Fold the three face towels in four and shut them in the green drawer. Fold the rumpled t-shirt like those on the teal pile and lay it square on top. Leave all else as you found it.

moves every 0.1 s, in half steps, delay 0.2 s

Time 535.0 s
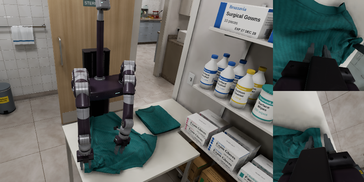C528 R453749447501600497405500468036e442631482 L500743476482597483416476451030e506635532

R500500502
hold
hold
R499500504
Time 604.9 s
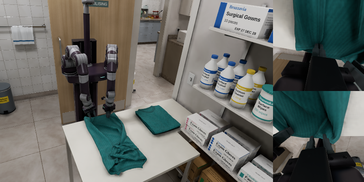C528 R438742567517595525417528451030e418620565 L468748578493600503419496441002e468625600

hold
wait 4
R502502502499504504500 L502496502499502504500
R502506502495506507500 L501494504497502507500
R503510505492510509500 L501494506496502511500
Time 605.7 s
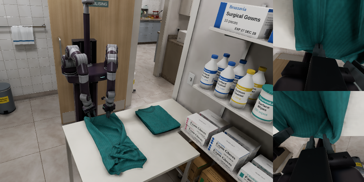C528 R438742567517595525417527452030e418620565 L468748578493600503419496441002e468625600

R503512505490514510500 L501492506495502513500
R504512503490514512500 L499490506493502515500
R504512503489514514500 L499490506493502515500
R501512504489514514500 L501490504493502515500
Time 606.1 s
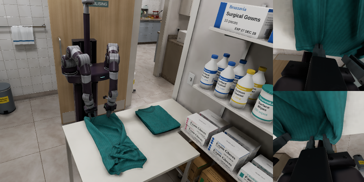C528 R439745567510598518410517459030e423621568 L468747579482598500419485443002e473625604

R501512504490514512500 L499492504493502515500
R502508502492510509500 L499492504493502513500
R502506502495506507500 L499494504496502509500
R500502502497504504500
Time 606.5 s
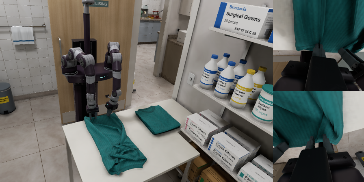C528 R439748567503599510406506467030e429622570 L468745580472596495420474446002e477625608

hold
hold
hold
hold
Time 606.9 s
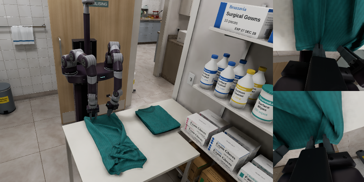C528 R439748567501600509405504469030e431622570 L468745580470595495420473446002e478626608

R500500502500500500470
hold
hold
hold
hold
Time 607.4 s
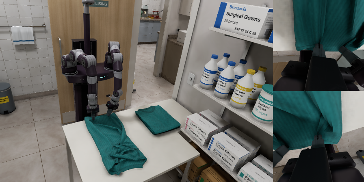C528 R440748567501600509405504469002e431622570 L468745580470595495420473446002e477626608

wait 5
R497494504502498498500 L497496506
R495486505505494495500 L494492509500502500500
R491480506507492493500 L492490511502502500500
R489476506510492492500 L492490513502504500500
R491478506512490492500 L491490515502504500500
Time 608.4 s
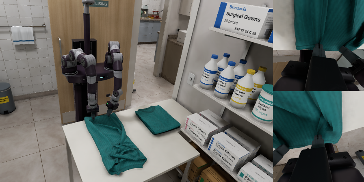C528 R439747568503599512406507466002e428620569 L467744581470595496420473446002e477624609

R492482509512490492500 L489490516502504500500
R492488511509488494500 L488494518504504501500
R492494513507488493500 L488496518
R489498516505488495500 L486498520502502502500
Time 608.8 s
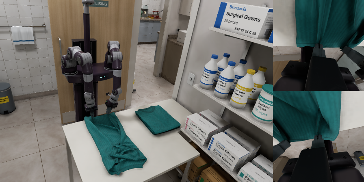C528 R437742569508598520409515460002e423618568 L465742584470596498419474448002e476622609

R488498518503488496500 L486500522502502502500
R486500522502486498500 L483502523504504503500
R485502524504486499500 L483502523
R485502526504486499500 L483500523502502502500
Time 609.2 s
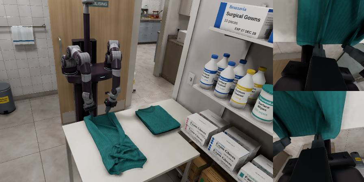C528 R435742572509597524414519453002e421618568 L463742588469595501418474449002e474622610

R485502526503486496500 L481500525502502502500
R483502525503486496500 L481502525504504503500
R483500523504488499500 L483502525
R488500520504490499500 L486500520502502500500
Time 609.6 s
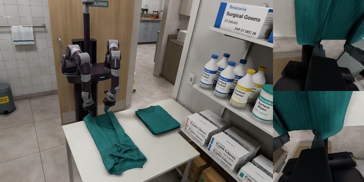C528 R432743577508596527420522444002e420619569 L459743593468595503417474450002e473622611

R491500515502492498500 L492500513
L495500507
L497498504
hold
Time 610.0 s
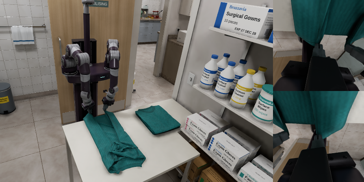C528 R429743581507595530424524440002e420620570 L456743597468595505417474451002e471622612

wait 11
R500502502 L500502500
R502504502 L500504500
R504508501 L502508498
R504510499 L502510498500502502500
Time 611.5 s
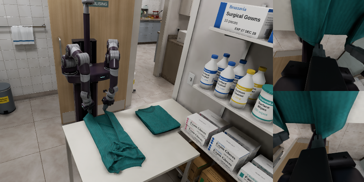C528 R429744581507595530424524440002e420620570 L456744596468595505417474451002e471622612

R504510499 L502510498
R502508500 L502508498
R502506500 L500508500
R502504500 L500506500
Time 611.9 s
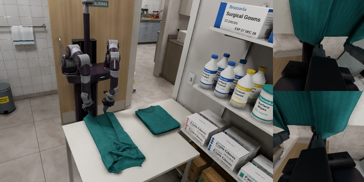C528 R430746580506595530424524440002e421622569 L457746596467594505417474452002e472624611

hold
R500500502
hold
hold
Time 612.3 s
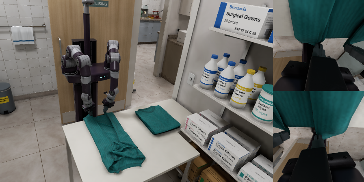C528 R431747580507595530424524440002e421623569 L457747595467594505417474452002e472626610

R500498502500500500522 L498498502500500500522
hold
hold
hold
hold
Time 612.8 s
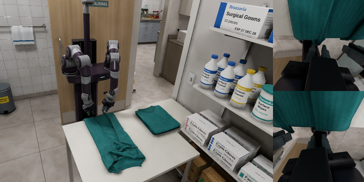C528 R431747580507595530424524440024e421623569 L457747595467594505417474452024e472626610

hold
hold
hold
R498488502498498500500 L502488502
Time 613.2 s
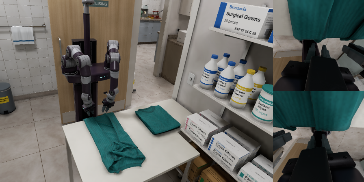C528 R431747580507595530424524440024e421623569 L457747595467594505417474452024e472626610

R498478500498498502500 L502476502500502498500
R498466500498498502500 L502466500501504496500
R496458499498496502500 L502460502501506496500
R496458497498494502500 L504458501498508498500
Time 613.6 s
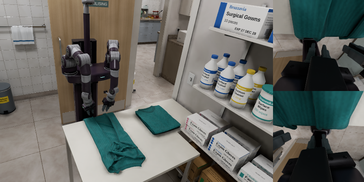C528 R431744580506596529424523439024e421621570 L457744596468595506416475452024e472623611

R497460495498492500500 L506458501498510498500
R494460489494482497500 L512460500497518495500
R492462480491474496500 L518462499493528493500
R487462471489470496500 L529462497492532490500
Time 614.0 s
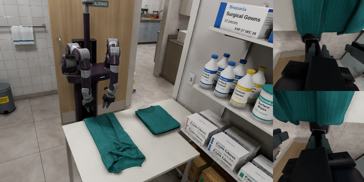C528 R430734578504596526430521432024e419610572 L459734595472596507411476461024e471613613

R485462463489470496500 L538462493492534490500
R484464456491470496500 L543464490492532490500
R482466454491468496500 L545466488494532491500
R483468452489468496500 L545468486494534491500
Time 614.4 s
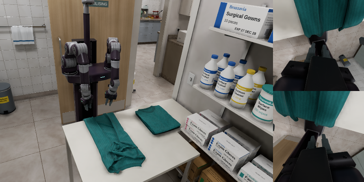C528 R427727571503598520445518418024e416604573 L466727594479598506404480483024e472607616

R486472455488470498500 L541472487492532490500
R492476458488470498500 L536476484491532492500
R495478460491470496500 L530478481491534492500
R500482465493470495500 L524482480493534495500
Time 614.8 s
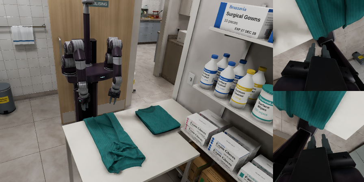C528 R424719559502599511470511405024e410597573 L476719590487599504401487511024e474601619

R502486468495470495500 L521484477494532497500
R504486468496468497500 L519486477494534497500
R504488468496470497500 L519488477494534497500
R506490471496470497500 L519488477494532499500
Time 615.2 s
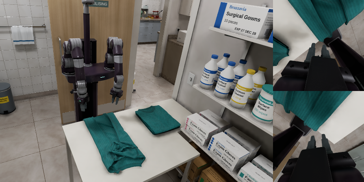C528 R424716552503600508493508401024e407596572 L481716585491600502407491537024e475600619

R506488471496470497500 L519488477494534499500
R508488469495470495500 L519490477494534497500
R508490471495470495500 L517490477494534497500
R508490471497470495500 L517490475494534499500
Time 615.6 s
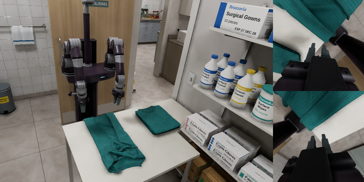C528 R426714545504600506516505401024e406596571 L485714579493600500420494559024e476601618

R508490471496470497500 L517490477494534499500
R509490471494470497500 L517490477494532499500
R509490471495470495500 L517490477494532499500
R506492479496476497500 L514492482496526499500
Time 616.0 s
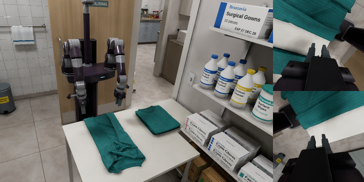C528 R428712538505600504539502408024e406597569 L489712574493600498438497578024e478601617

R503494486498484498500 L508494489496518497500
R501496494 L505496497
R498496500500498500500 L500496500498502500500
R500498502
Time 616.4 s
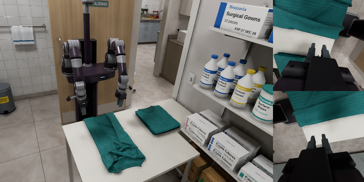C528 R429711534507600504550500414024e405597568 L491711571494600497449500586024e478602616

hold
hold
B505500500
B513501500
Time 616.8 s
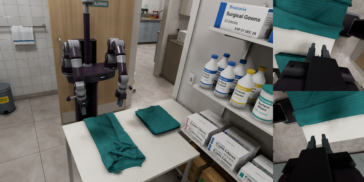C528 R429711534506600504551500414024e406597568 L491711570494600496449500586024e478602616

B523501500
R503502496500500500500 B531502500
B540502500
B547502500
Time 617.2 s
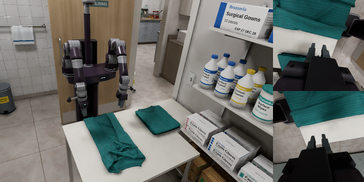C528 R433711527507600503551499414024e411597560 L496711563494600496449501586024e483602609

B552503499
R500498500 B556503499
B560503500
B562503500
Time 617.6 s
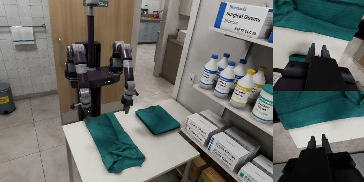C528 R444711511507600503550500414024e419597547 L507711547494600496450500586024e492602596

B562504500
B561503500
L499498504 B557503500
B553503499
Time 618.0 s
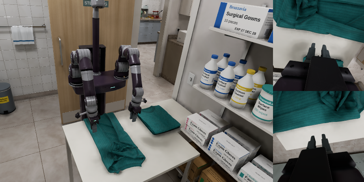C528 R461711485507600504550500414024e437597520 L523711522494600496450500586024e510602568

B547503499
B541502500
B534501500
B526501500
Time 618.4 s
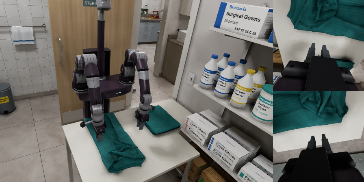C528 R471711469507600503550500414024e447597506 L534711506494600496450500586024e520602554

B516501500
hold
hold
hold
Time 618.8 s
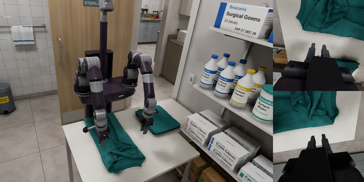C528 R477711461507600504550500414024e453597496 L539711497494600497450500586024e526602544

hold
hold
hold
hold
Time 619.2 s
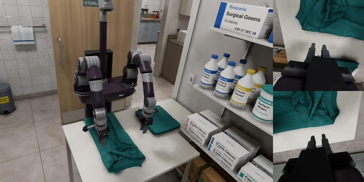C528 R476711462507600503550500414024e453597495 L539711498494600496450500586024e526602544

hold
hold
hold
R507508495500500500532 L501508492500500500532
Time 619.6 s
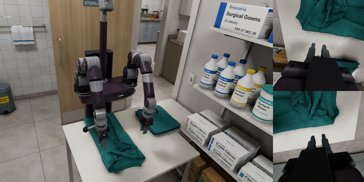C528 R476711461507600503550500414024e453597496 L539711498494600496450500586024e526602544

R514518488 L504520480
R522528482 L504530470
R527536477500500502500 L505534462
R529538475 L505538460500500498500
